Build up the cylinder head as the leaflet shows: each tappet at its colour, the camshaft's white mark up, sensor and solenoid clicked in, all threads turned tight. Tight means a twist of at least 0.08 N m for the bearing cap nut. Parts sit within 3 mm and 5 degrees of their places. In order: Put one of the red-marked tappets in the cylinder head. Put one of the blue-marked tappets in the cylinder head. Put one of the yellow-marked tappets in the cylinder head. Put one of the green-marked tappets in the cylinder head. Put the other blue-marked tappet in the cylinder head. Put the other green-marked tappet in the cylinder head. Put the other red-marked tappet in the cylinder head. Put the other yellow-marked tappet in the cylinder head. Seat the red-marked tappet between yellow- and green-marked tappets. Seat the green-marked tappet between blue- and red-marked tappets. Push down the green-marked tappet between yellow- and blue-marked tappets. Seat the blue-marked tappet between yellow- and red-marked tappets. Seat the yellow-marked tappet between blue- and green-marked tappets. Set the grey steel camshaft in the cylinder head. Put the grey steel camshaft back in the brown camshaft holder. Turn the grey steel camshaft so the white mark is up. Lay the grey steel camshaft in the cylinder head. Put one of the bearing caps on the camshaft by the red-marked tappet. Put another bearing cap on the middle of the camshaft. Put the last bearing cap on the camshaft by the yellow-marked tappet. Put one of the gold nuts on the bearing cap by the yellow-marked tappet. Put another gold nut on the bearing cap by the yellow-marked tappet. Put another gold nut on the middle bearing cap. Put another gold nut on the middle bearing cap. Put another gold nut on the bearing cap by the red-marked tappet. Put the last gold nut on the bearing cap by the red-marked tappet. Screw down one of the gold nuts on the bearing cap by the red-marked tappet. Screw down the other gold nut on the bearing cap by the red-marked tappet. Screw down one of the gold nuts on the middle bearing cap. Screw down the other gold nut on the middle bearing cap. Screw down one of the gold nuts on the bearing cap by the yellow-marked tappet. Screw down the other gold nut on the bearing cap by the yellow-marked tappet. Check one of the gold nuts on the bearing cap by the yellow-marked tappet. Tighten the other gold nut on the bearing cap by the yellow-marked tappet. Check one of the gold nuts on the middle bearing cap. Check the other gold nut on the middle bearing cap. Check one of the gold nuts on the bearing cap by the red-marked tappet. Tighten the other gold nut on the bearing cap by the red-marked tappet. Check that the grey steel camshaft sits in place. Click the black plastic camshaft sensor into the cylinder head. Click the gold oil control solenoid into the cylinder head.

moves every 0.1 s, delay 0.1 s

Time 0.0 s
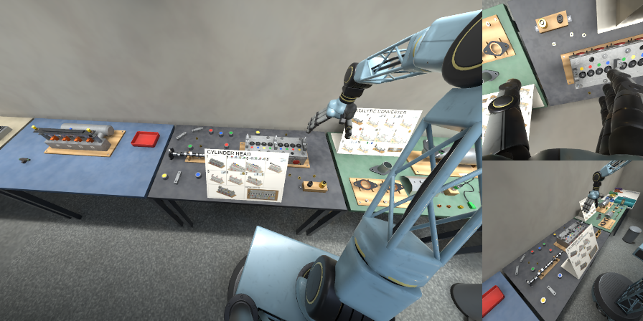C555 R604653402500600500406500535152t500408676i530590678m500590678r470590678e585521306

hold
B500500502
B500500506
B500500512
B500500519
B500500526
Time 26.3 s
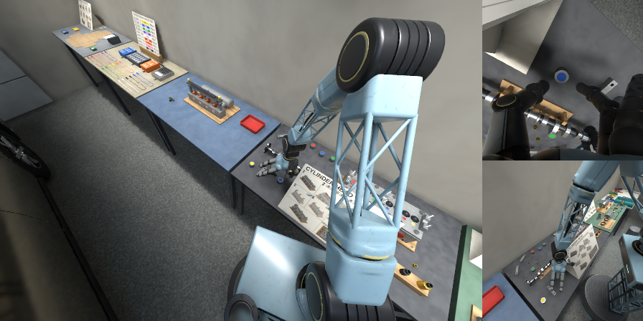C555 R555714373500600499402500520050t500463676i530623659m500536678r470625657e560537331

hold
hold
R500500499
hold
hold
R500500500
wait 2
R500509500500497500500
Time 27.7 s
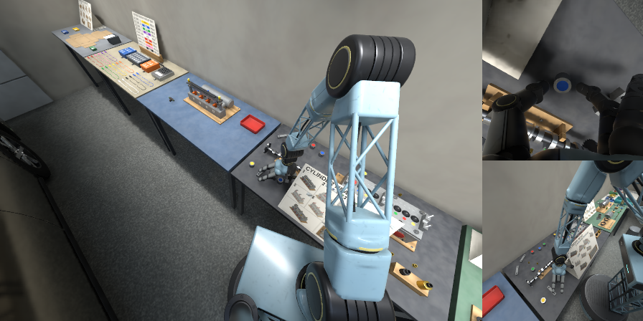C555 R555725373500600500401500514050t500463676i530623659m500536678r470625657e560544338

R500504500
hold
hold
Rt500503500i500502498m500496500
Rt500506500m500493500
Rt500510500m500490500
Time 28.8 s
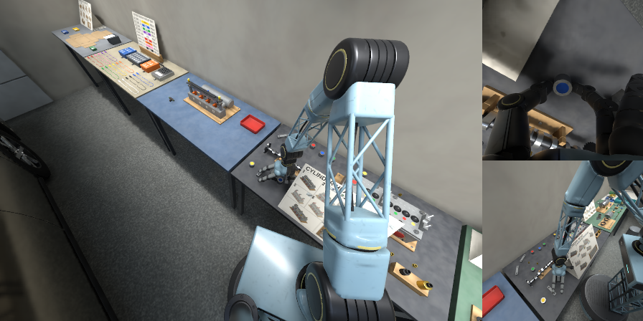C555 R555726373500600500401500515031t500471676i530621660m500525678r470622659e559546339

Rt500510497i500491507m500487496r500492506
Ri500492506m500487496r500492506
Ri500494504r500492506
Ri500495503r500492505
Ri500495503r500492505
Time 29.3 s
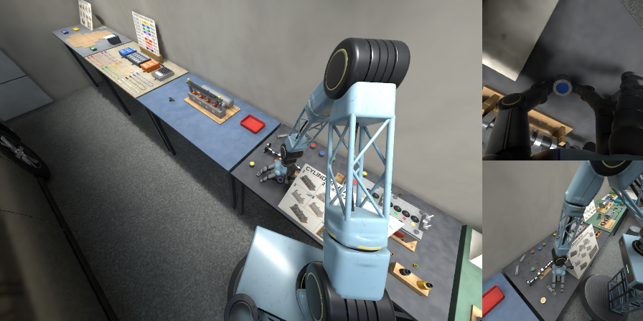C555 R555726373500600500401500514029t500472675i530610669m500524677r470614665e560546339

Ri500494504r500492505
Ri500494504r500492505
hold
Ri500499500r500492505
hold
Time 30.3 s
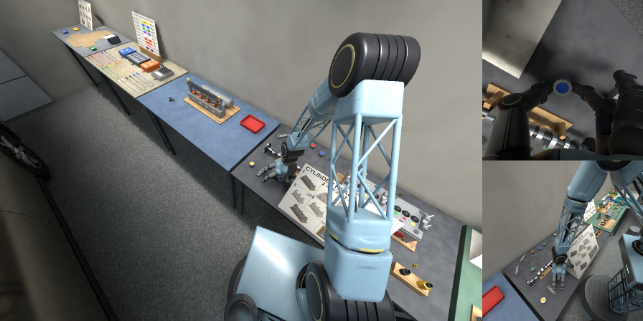C555 R555722373500600500401500514029t500472675i530599674m500524677r470604672e561543337

R500451500e500465466
R500443499r500495502e501462460
R500439499e503462455
R501437500e503464454
R501437500e502468453
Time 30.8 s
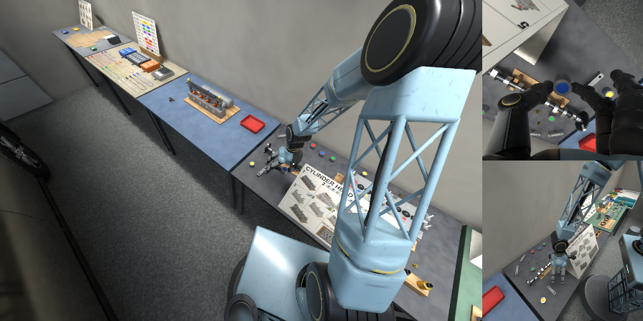C555 R555693373500600501401500515029t500472675i530595676m500524677r470595676e561525318

R500437500e500471453
R501437500
R505438500499501500500
R519447496499507500500
R536459493499515500500
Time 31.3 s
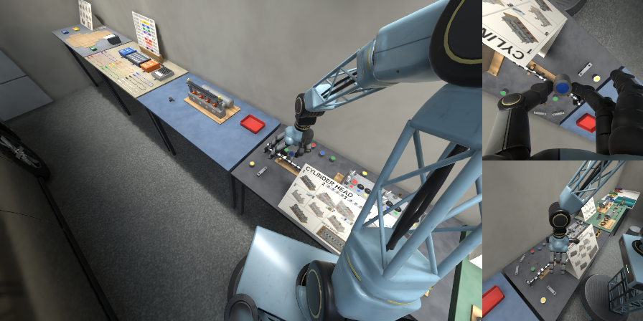C555 R557659373500600501401500516029t500472675i530595676m500524677r470595676e561509292

R550479491500523501500
R558498489500530501500
R559511488499535500500
R557516488499537500500
R554520488499537499500
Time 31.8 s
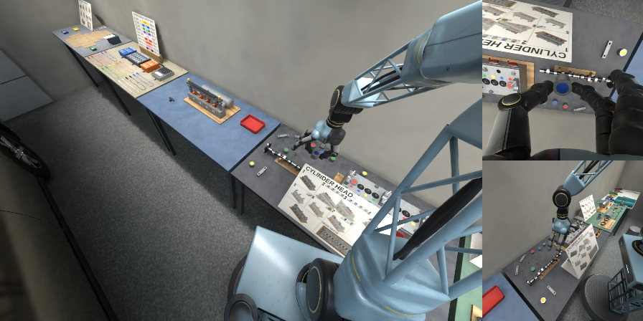C555 R584654367499600500423499563029t500472675i530595676m500524677r470595676e566506283

R553522489500538499500
R551524490500538499500
R550525489500538500500
R551526489500538500500
R552526489500538499500e515515525
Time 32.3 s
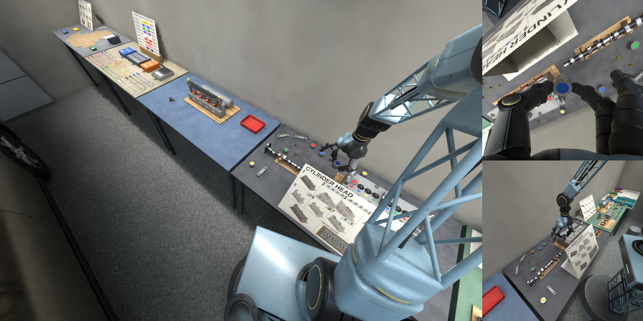C555 R613667361499600500484500599029t500472675i530595676m500524677r470595676e574511292

R552526489500536499500e516517526
R552526489500534499500
R553526489500532499500
R552526489501529499500
R546525491501523499500
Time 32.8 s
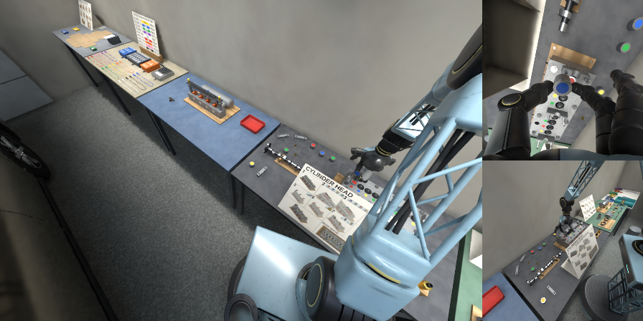C555 R641682355499600499548501588029t500472675i530595676m500524677r470595676e585521306

R540523491500517499500
R527524494500511499500
R513525497
R504521499501501499500
R501515500
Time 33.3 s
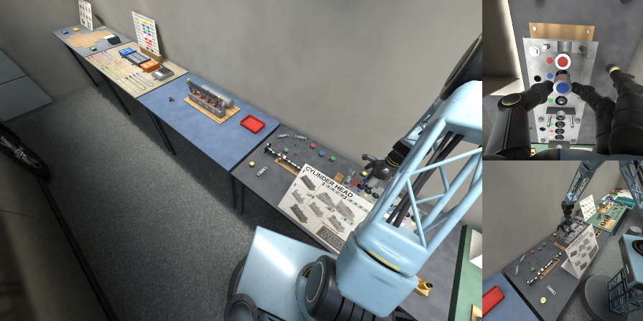C555 R656695352500600500567501574029t500472675i530595676m500524677r470595676e598532314

R500508500500500500500
hold
hold
hold
R500500500
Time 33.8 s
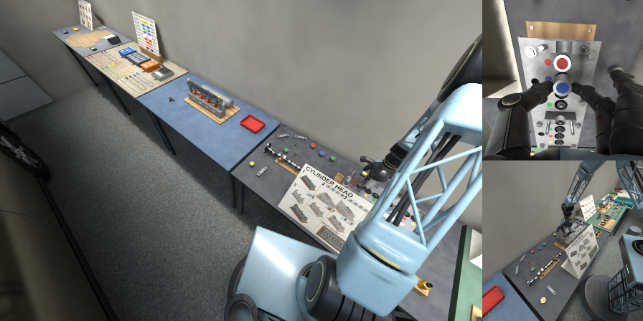C555 R657698352500600500567500574029t500472675i530595676m500524677r470595676e600534316

hold
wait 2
R501501498504500504500e512500492
R503503497507500508500e523501486
R504504496506500506500
R502505499
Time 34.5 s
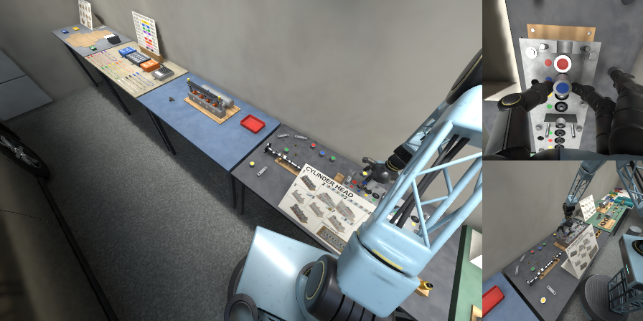C555 R657699352494600505567500574029t500472675i530595676m500524677r470595676e605534313

R498505501
R499504500
R501504499
R501504499
R500503500499500499500
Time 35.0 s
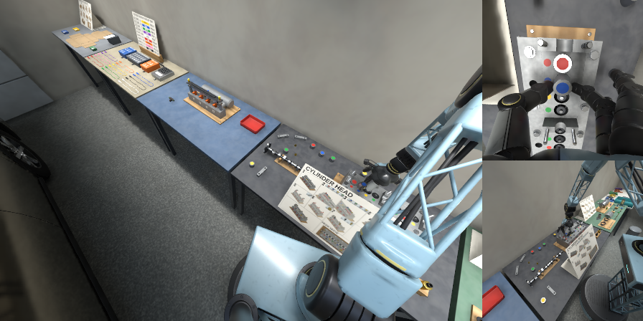C555 R657702351492599507567500574029t500472675i530595676m500524677r470595676e608536313

R501501499497500497500
R499501500496500495500
R497502502495500494500
R498503502496500496500
R499504502
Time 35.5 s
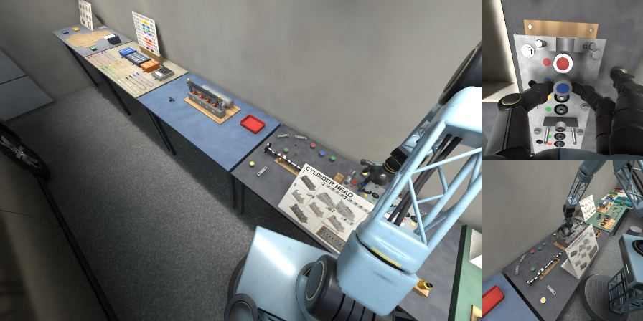C555 R657703351498600502567500574029t500473675i530595676m500524678r470595676e603537318

hold
hold
hold
hold
hold
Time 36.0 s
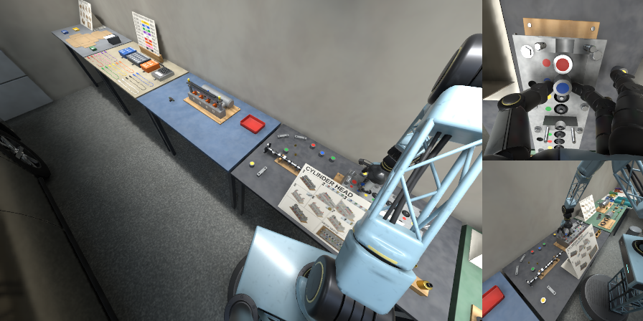C555 R657703352500600500567500574029t500472675i530595676m500524677r470595676e601537320

R499501500
R499497500
R499494500
R500491500
hold
hold
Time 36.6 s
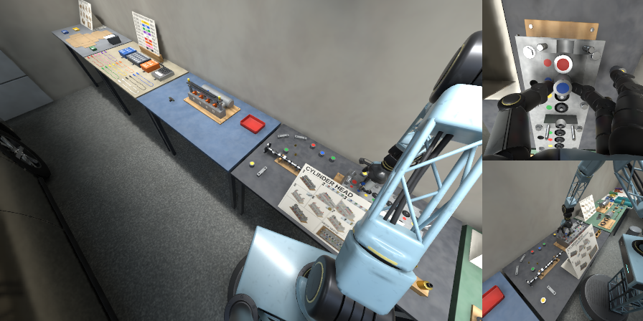C555 R657700352500600500567500574029t500472675i530595676m500524678r470595676e600536318

R500500500
hold
hold
hold
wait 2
R501500499504500504500
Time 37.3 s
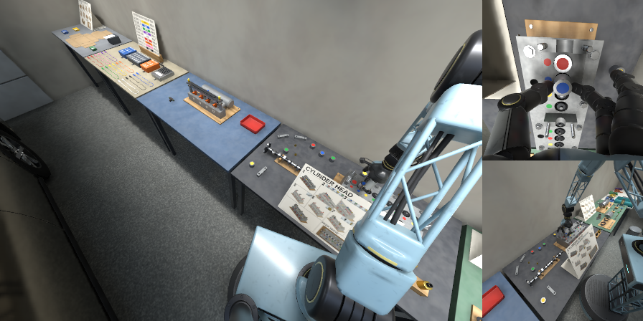C555 R657700352500600500567500574029t500472675i530595676m500524678r470595676e599536318

R502500498507500508500
R504499497506500506500
hold
R498502501
R500504500
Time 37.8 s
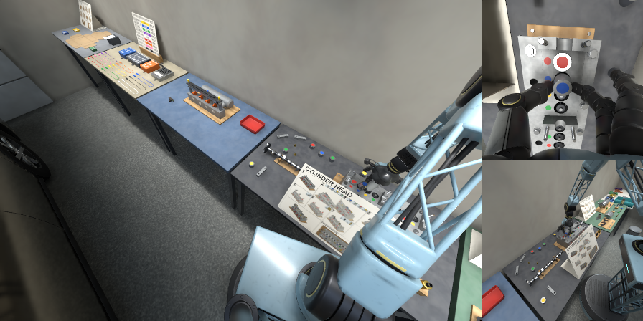C555 R657700352493599507567500574029t500472675i530595676m500524678r470595676e607535312

R501504499
R500503500
R500502499499500499500
R502502499497500497500
R499502500495500495500
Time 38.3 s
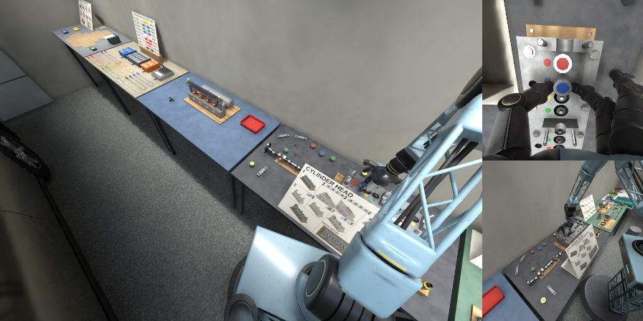C555 R658702351493600507567500574029t500472675i530595676m500524678r470595676e608536313

R497502502495500494500
R497502503496500496500
R498503502
hold
hold
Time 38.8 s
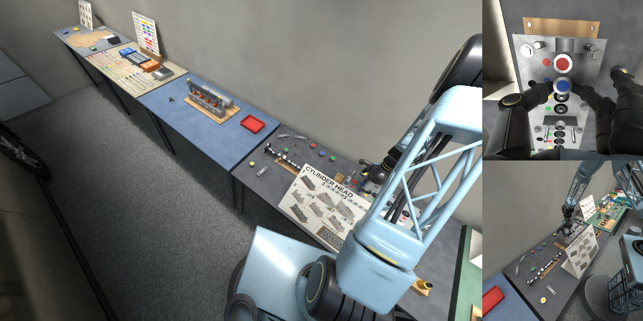C555 R657703352500600500567500574026t500474675i530595676m500523677r470595676e601537319

hold
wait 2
R499500501
R499496501
R499493500
R499491500
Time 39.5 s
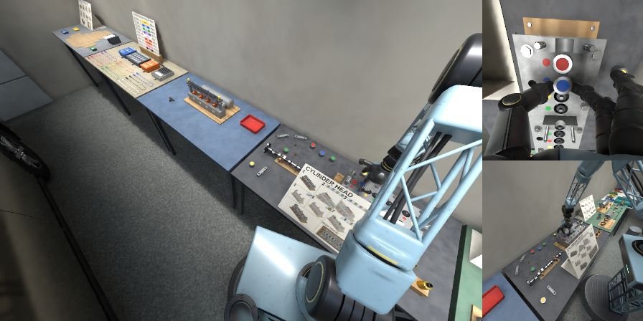C555 R657702352500600499567501574026t500474675i530595676m500523677r470595676e600537319

hold
R500498500
hold
hold
hold
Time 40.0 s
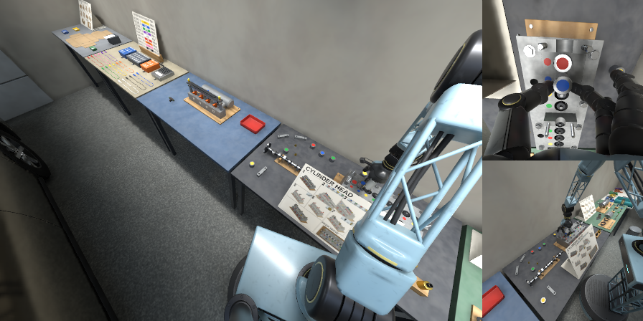C555 R657700352500600500567500574026t500474675i530595676m500523677r470595676e599536318

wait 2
R501500498506500505500e514498490
R503500496511500509500e529498478
R506500494513501511500e537499473
R505500495512501511500e535502475
R502500498508500508500e525502482
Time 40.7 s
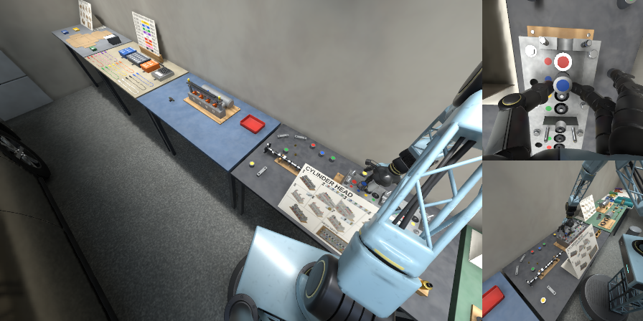C555 R658700351489599512567498574026t500474675i530595676m500523677r470595676e608535312

R501501499
R500502500
R500503500
R501504499
R501503499
